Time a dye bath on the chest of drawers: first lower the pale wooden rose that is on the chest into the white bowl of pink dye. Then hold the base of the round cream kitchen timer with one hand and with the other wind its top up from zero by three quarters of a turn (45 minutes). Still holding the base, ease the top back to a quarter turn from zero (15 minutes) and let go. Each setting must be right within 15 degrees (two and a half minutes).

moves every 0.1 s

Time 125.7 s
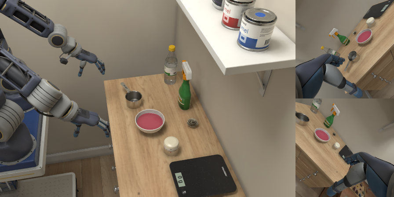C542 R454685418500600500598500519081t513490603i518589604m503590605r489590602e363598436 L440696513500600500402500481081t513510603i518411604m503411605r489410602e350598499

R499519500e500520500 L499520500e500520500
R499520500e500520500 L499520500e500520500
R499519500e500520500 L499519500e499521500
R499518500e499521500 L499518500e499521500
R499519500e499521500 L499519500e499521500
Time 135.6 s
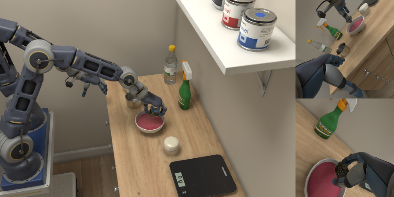C542 R506722480501600501599499487047t513510605i520570605m505570605r492534553e408642467 L439724513500600500402500481081t513510603i518411604m503411605r489410602e349629499

R483499498500504501500
R491499499
hold
hold
hold
R499503500
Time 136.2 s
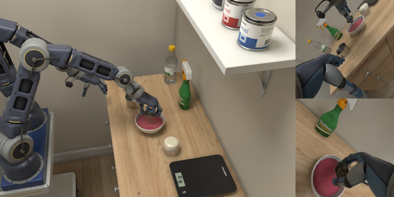C542 R503722480500600500599500485047t513510605i520570605m505570605r492534553e404641468 L439724513500600500402500481081t513510603i518411604m503411605r489410602e349629499

R498508500
R498514500
R498517500
R498517500
R499514500500501499500
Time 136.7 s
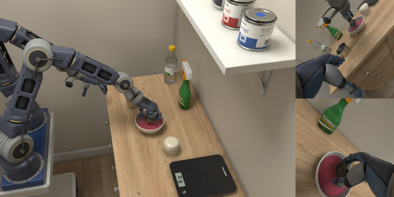C542 R502729480500600500599500485047t513510605i520570605m505570605r492534553e406643470 L439724513500600500402500481081t513510603i518411604m503411605r489410602e349629499

R499510499
R499506499
R499502500t500501500m500499500
Rt500499500i500501500m500501500
Rt500496500i500504500m500504500
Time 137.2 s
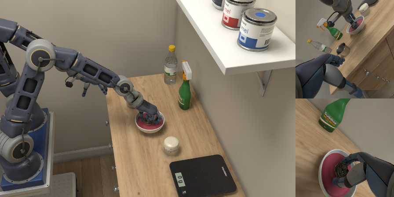C542 R502733480500600500599500484048t513510605i520570605m505570605r492534553e407644472 L439724513500600500402500481081t513510603i518411604m503411605r489410602e349629499

Rt500494500i500506500m500506500
Rt500492500i500506500m500506500r500500501
hold
Rr500500502
hold
hold
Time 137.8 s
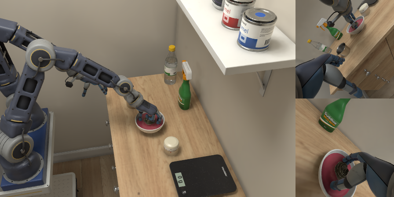C542 R502733480500600500599500484063t513501605i520577605m505577605r492534555e407644472 L439724513500600500402500481081t513510603i518411604m503411605r489410602e349629499

R499495500
R499490499
R499484498
R499479497502500500500t500499500i500501500m500501500 L500499499
R498475491505500499500 L504499496
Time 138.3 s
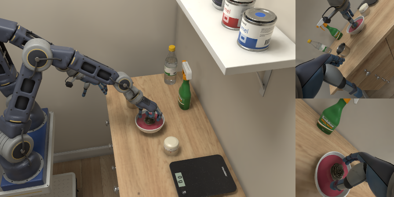C542 R502727479500600501599500484064t513501605i520577605m505578605r492534555e405642469 L440724513500600500402500481081t513510603i518411604m503411605r489410602e349629499

R497473485508500499500t500497500i500503500m500503500 L510498491500499500500
R496475478511500499500t500498500 L519497484500497500500
R496478472514500498500t500497500i500504500m500504500 L527497479500497500500
R496480471515500497500 L531496476500497500500
R496482472514500498500e491492468 L533496474500496500500
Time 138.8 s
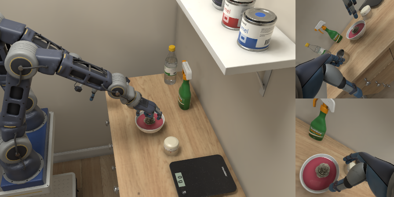C542 R501714468504597523599500484072t513497605i520582605m505582605r492534555e400634449 L451722504499600500403499477081t513510603i518411604m503411605r489410602e359629496

R496482472515500498500t500497500i500502500m500502500e491494474 L535496471500496500500
R496481470516500497500 L539495468500496499500e542504530
R495480467517500497500t500496499i500503500m500504500 L542494466500496498500e548508529
R495480466518500497500 L543495466500495499500e552512521
R495481467518500497500t500497499i500503500m500504500 L542495468499495499500e552516514
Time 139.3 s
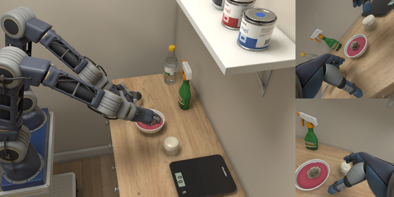C542 R499704452509586551599500483081t512493604i520586605m505586606r492534555e395632436 L473720487499600500405500468081t513510603i518411604m503411605r489410602e383632509

R496484467518500497500 L542495467500496499500
R496491467517500497500t500497499i500502499m500503499 L542495467500495500500
R496502467517500498500m500502500 L542495467500495500500
R495515468517500498500m500501500 L541495467500496499500
R495528469517501497500i500503499 L542495468500496499500
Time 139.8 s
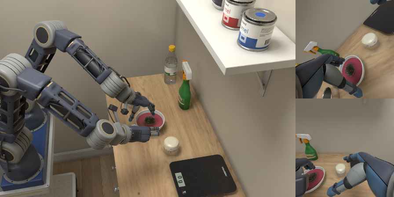C542 R497702435513564576599500483081t512489603i520586605m505590605r492534555e400633428 L497718469500600500408500460081t513510603i518411604m503411605r489410602e410645507

R495537470517501497500 L542495467500496499500
R496541470516500497500 L542495467500495499500
R496539472515500497500 L539494469500496499500
R496534476513500498500 L535495474500497499500
R496526482510500499500 L527496480500497499500
